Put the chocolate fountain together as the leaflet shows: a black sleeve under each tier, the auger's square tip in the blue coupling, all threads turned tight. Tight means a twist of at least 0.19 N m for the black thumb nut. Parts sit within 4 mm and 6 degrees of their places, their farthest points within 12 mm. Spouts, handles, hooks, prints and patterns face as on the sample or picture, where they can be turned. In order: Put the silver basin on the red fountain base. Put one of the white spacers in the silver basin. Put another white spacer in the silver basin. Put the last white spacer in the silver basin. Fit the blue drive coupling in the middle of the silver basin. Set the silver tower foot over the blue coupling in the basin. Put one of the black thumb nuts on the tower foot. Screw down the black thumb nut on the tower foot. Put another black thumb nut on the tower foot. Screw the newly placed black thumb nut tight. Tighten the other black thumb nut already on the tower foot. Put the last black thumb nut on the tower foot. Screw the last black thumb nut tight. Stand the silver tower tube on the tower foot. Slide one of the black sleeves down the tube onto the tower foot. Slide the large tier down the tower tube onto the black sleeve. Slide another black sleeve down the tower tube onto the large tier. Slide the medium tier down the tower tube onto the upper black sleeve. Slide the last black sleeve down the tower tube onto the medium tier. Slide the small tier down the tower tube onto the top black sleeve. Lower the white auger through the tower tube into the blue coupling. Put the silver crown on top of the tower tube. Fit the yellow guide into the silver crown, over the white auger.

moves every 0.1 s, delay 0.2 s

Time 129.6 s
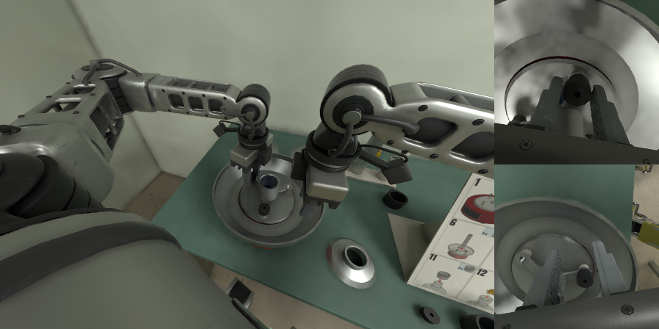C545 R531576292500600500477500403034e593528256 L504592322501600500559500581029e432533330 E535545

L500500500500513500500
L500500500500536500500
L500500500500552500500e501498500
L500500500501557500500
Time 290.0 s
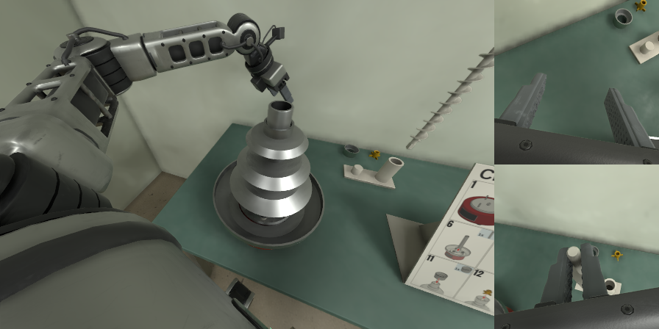C545 R615508340489561578599500514011e607506234 L529556377556576533550500414064e433523330 E535545

R459464466500480500500e499485489
R459464466500480500500
R458464466500481500500
R458464467500481500500
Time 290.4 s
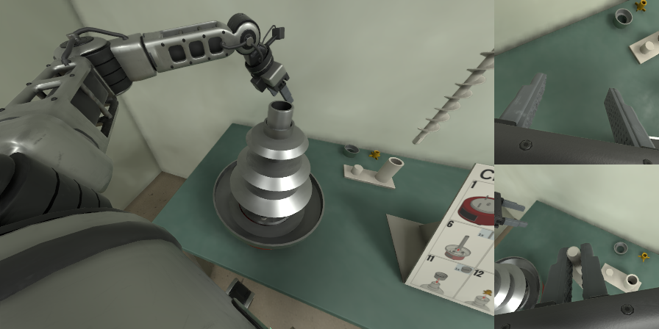C545 R598492326468562572591499541011e608501228 L529556377556576533550500414064e433523330 E535545

R459464466500481500500
R460464465501481500500
R460464465501481500500
R462465467500481500500
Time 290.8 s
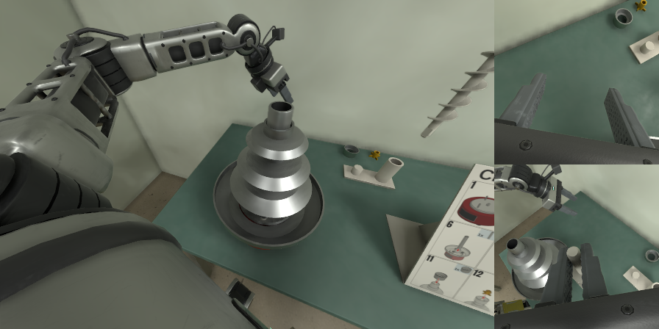C545 R580477311450562560576499565011e605494227 L529557377556576533550500414064e433523330 E535545

R464467469500482500500
R470473475500486501500
R479480481500490501500
R488489489500494500500
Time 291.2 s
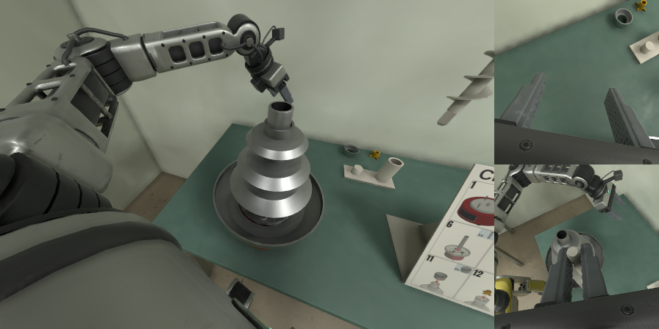C545 R564462296435562544556499583011e597486229 L529557377556576533550500414064e433523330 E535545

R495495496
hold
hold
hold
